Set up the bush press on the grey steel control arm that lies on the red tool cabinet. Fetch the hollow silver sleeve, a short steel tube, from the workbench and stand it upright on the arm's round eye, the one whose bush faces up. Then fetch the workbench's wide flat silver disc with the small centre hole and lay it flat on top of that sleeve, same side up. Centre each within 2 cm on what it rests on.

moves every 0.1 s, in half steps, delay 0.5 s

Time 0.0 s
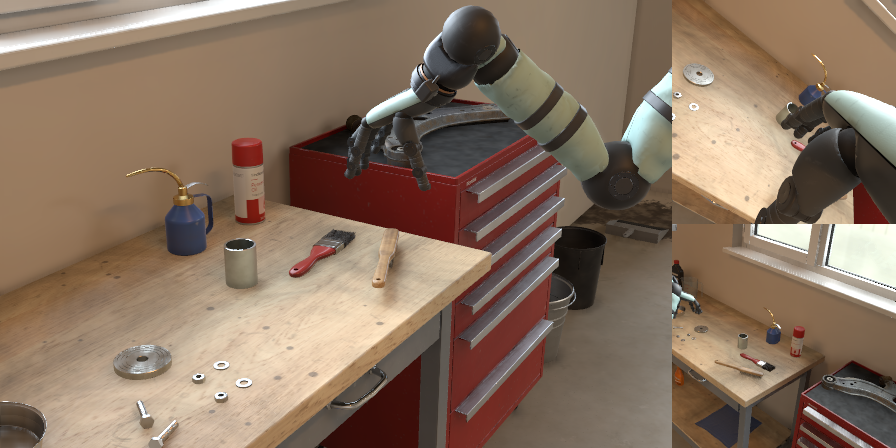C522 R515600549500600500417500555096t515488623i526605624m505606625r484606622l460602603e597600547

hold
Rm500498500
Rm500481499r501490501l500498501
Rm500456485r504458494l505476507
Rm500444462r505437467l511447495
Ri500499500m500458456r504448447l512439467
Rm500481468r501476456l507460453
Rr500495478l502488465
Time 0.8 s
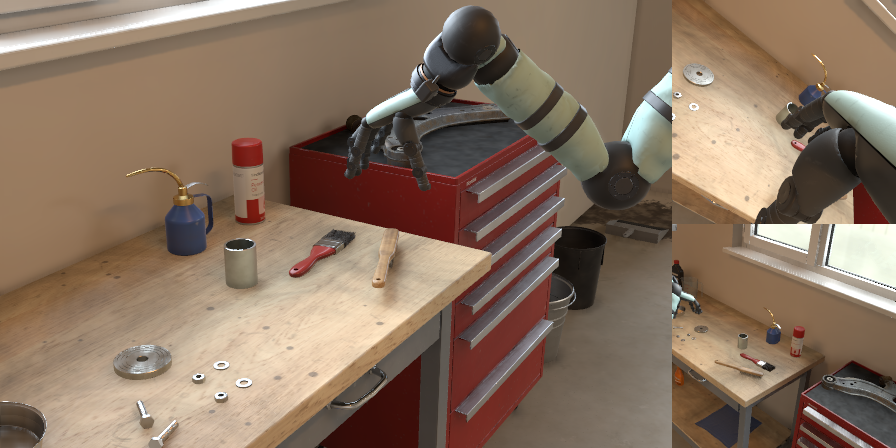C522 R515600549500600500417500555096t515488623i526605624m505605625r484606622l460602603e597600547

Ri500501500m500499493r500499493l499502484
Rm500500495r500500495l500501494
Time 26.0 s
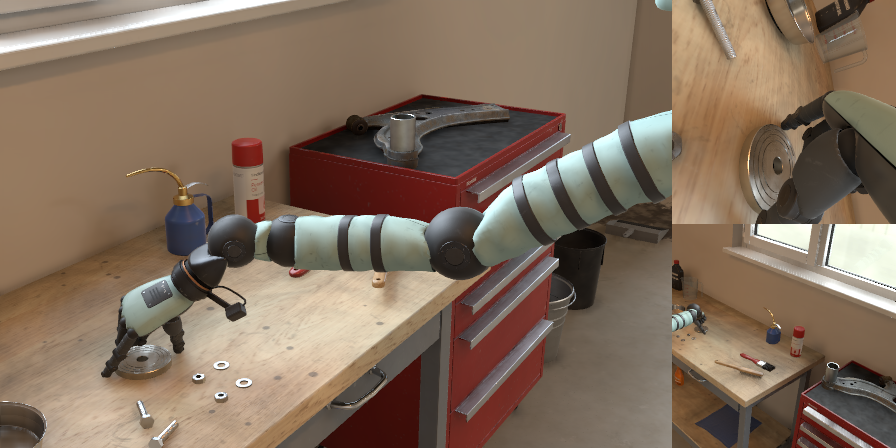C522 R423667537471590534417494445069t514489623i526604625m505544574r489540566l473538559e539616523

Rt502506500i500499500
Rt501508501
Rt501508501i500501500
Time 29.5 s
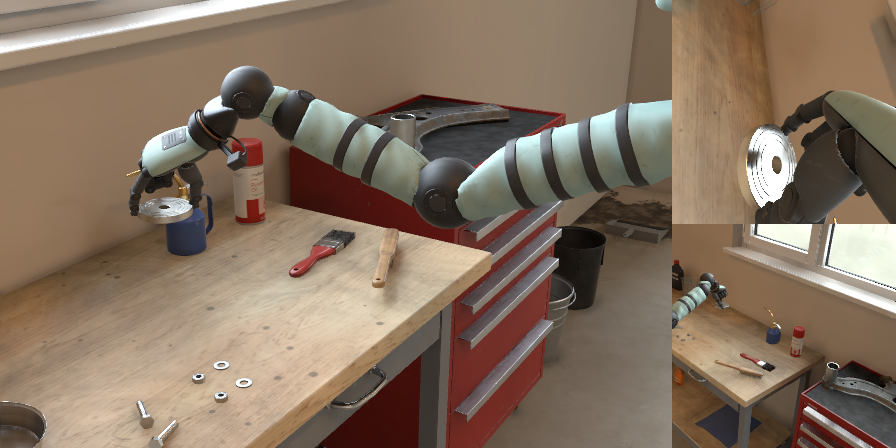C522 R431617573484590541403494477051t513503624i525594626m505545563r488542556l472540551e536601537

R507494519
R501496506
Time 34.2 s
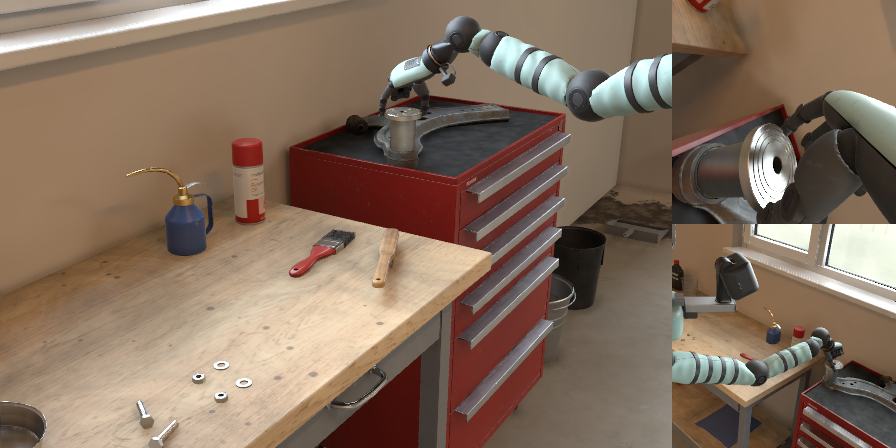C522 R534622737500590544401493514051t512503624i525594626m505545563r488543556l472540551e618597658

R500500500t500499500
R503496499i500501500
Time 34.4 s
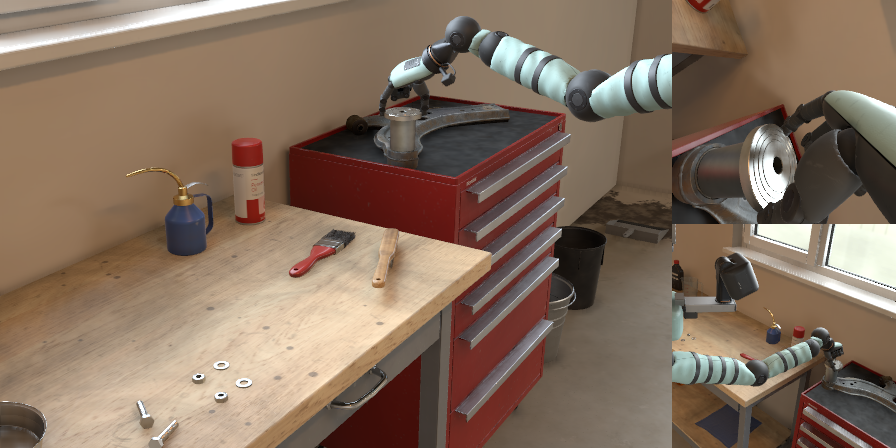C522 R534623737500590544401493514051t511503624i525594626m505545563r488543556l472540551e618597658

R502488501t501500500
R500480500t500498500i500502500
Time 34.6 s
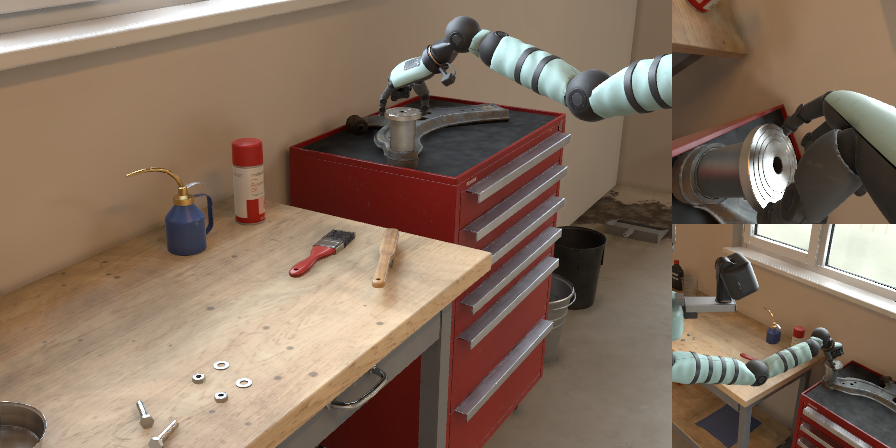C522 R534623737500590544401493514051t511503624i525594626m505545563r488543556l472540551e618597658

R500468500502504501500t501493500i500505500m500499503r500499503l500499502
R503458495501506498500t502489499i501508499m500499506r500499505l500499504
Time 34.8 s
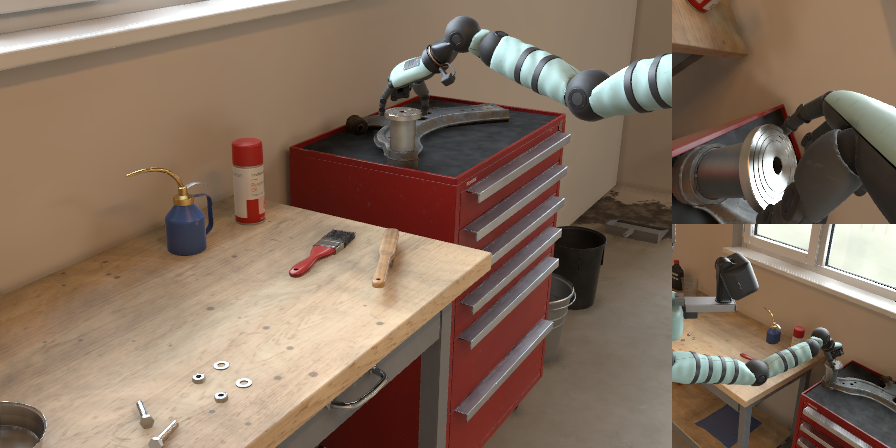C522 R534623737500590544401493514054t511501624i525595626m505545563r488543556l472540551e618597658

R511444483501508498500t503489498r500499505l500499505
R521434476500512500500m500500506r500499505l500499505
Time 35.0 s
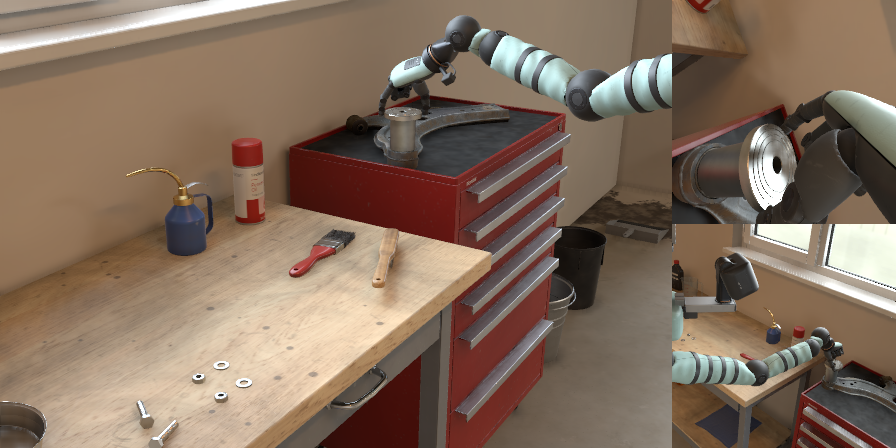C522 R535622736500590544401493514055t511501624i525597625m505545563r488543556l472540551e618597658

R533444464500516500500t502496500m500500506r500499504l500499504
R539456459500516500500r500498504l500499503
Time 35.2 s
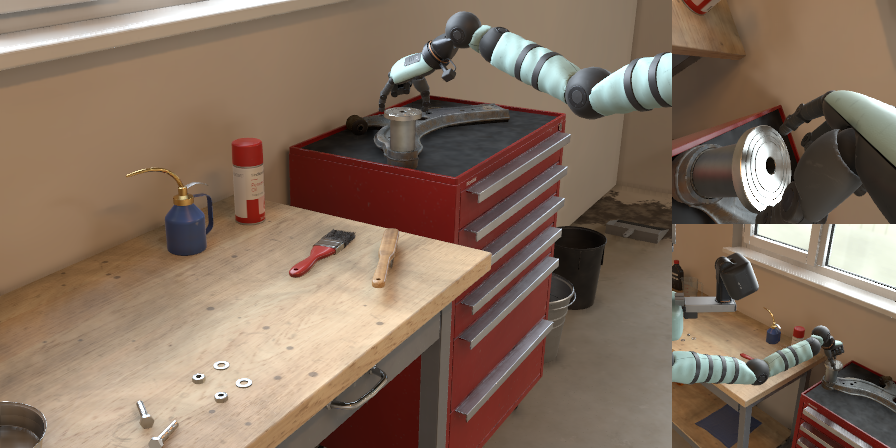C522 R535619737500590544401493515056t511500624i525598625m505545563r488543556l472540551e618596658

R534472463498512499500m500500503l500499502
R524482478498508499500e507508500
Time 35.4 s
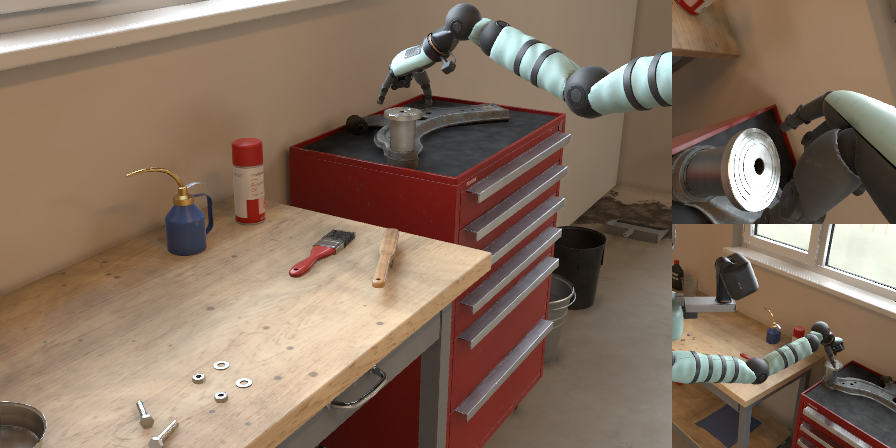C522 R535614736502590545402494517066t513493624i526603625m505544567r488542560l472539553e617595658

R512490489e506500506
hold
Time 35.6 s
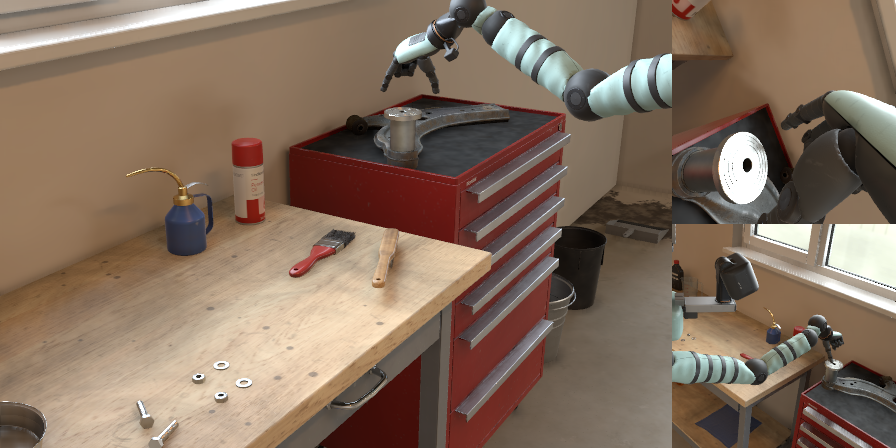C522 R538607733504589545403493522071t514488623i526605625m505544570r489541562l473539556e617596657

hold
hold
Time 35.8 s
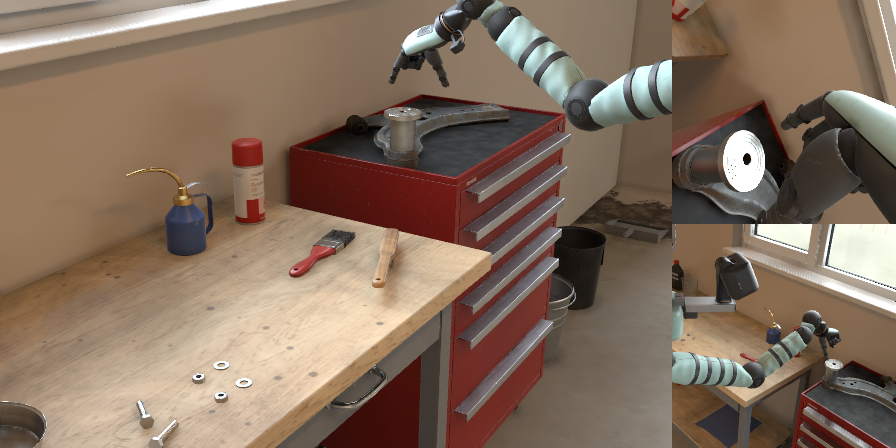C522 R543603728506589545404493528072t515487623i526605625m505544573r489540565l473538558e617601655

hold
hold
